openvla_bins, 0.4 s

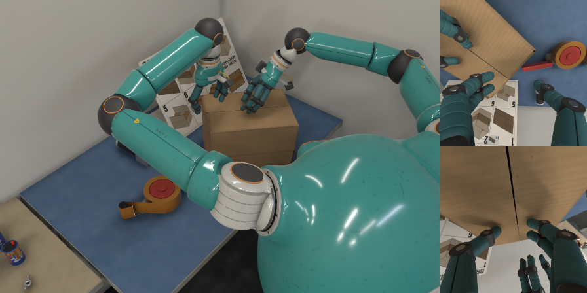R 80 -134 1235, -57 68 46, 6 60 -80, 42, tips 0 -29 145, 12 30 147, -12 30 147. L -33 -126 1164, -3 63 77, -71 53 -46, 66, tips 0 42 145, 12 -40 147, -12 -41 146. Base. Camera 1786, 0 -73 -69

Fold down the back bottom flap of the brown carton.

124 130 126 127 147 177 93 128 127 128 128 128 128 128 128 128 95 132 122 117 58 55 133 128 128 128 128 128 128 128 128 128 128 128 128
